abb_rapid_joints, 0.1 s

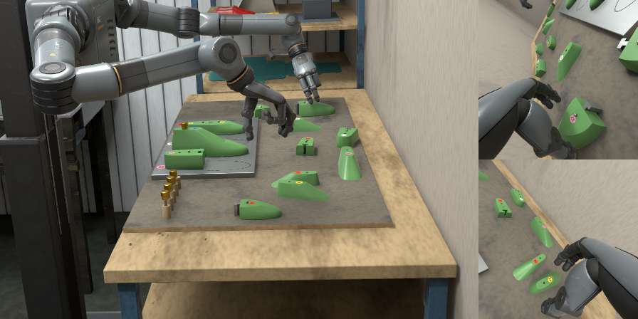R joints 14 75 -15 119 65 -59 18, 561 -318 169, 1 0 -100, 94 35 1, 63, tips 16 6 124, 27 86 125, 6 86 124, -13 40 67. L joints 51 54 -38 50 106 -69 -98, 688 396 76, 34 4 -94, -12 99 0, 80, tips 17 2 124, 28 -95 125, 6 -95 125, -13 -40 67. Torso joints 717. Base. Camera 610 -1866 634, -7 94 -32, 100 6 -4
T_ROB_R: MoveAbsJ [13.6,74.6,-15.5,118.7,65.3,-59.3,17.7], vmax, fine, tool0;
T_ROB_R: g_MoveTo 63.3;
T_ROB_R: Set_thumb [16.3,6.5,123.8];
T_ROB_R: Set_index [27.1,86.0,125.0];
T_ROB_R: Set_middle [5.6,86.4,124.5];
T_ROB_R: Set_ring [-13.1,40.2,66.6];
T_ROB_L: MoveAbsJ [50.7,54.1,-38.3,50.4,105.9,-68.9,-98.3], vmax, fine, tool0;
T_ROB_L: g_MoveTo 80.2;
T_ROB_L: Set_thumb [16.6,1.8,123.7];
T_ROB_L: Set_index [28.0,-95.1,124.7];
T_ROB_L: Set_middle [5.6,-94.7,124.9];
T_ROB_L: Set_ring [-13.1,-40.3,66.6];
Set_torso [716.8];
Set_base [0.0,0.0,0.0];

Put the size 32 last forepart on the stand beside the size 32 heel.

T_ROB_R: MoveAbsJ [13.7,74.6,-15.6,118.7,65.3,-59.3,17.6], vmax, fine, tool0;
T_ROB_R: Set_thumb [16.5,5.9,123.8];
T_ROB_R: Set_index [26.7,86.0,125.0];
T_ROB_R: Set_middle [5.6,86.6,124.5];
T_ROB_R: Set_ring [-13.3,40.1,65.9];
T_ROB_L: MoveAbsJ [50.7,52.2,-38.1,47.1,105.6,-68.9,-101.0], vmax, fine, tool0;
T_ROB_L: g_MoveTo 80.4;
T_ROB_L: Set_thumb [16.8,1.4,123.6];
T_ROB_L: Set_index [28.1,-94.9,124.7];
T_ROB_L: Set_ring [-13.2,-40.3,66.7];
